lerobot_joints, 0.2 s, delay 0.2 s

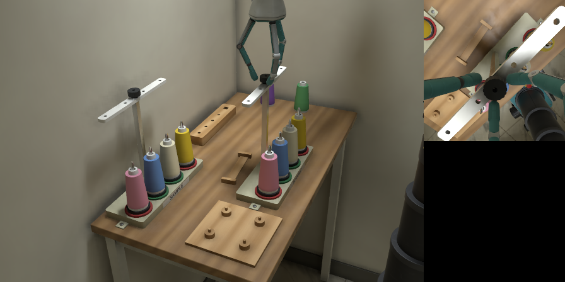R joints 96 35 -94 127 93 -86 -111, 444 -42 281, 0 1 -100, -92 -39 0, 37, tips 0 -25 200, 21 12 199, -22 12 200. Torso joints 453. Base. Camera -115 875 714, 54 -68 -50, -79 -61 -4
{"j1.pos": 95.7, "j2.pos": 35.3, "j3.pos": -94.1, "j4.pos": 127.5, "j5.pos": 92.7, "j6.pos": -86.5, "j7.pos": -110.8, "grip.pos": 21, "thumb_x.pos": 0.0, "thumb_y.pos": -25.3, "thumb_z.pos": 199.8, "index_x.pos": 21.0, "index_y.pos": 12.5, "index_z.pos": 199.2, "middle_x.pos": -21.6, "middle_y.pos": 12.0, "middle_z.pos": 199.6, "t1.pos": 453.1, "forward.pos": 0.0, "left.pos": 0.0, "turn_left.pos": 0.0}

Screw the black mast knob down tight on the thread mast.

{"j1.pos": 93.5, "j2.pos": 35.2, "j3.pos": -93.3, "j4.pos": 127.2, "j5.pos": 91.1, "j6.pos": -87.3, "j7.pos": -166.3, "grip.pos": 14, "thumb_x.pos": 0.0, "thumb_y.pos": -16.9, "thumb_z.pos": 199.8, "index_x.pos": 17.0, "index_y.pos": 10.5, "index_z.pos": 199.2, "middle_x.pos": -15.3, "middle_y.pos": 9.0, "middle_z.pos": 199.6, "t1.pos": 462.7, "forward.pos": 0.0, "left.pos": -0.2, "turn_left.pos": 0.0}
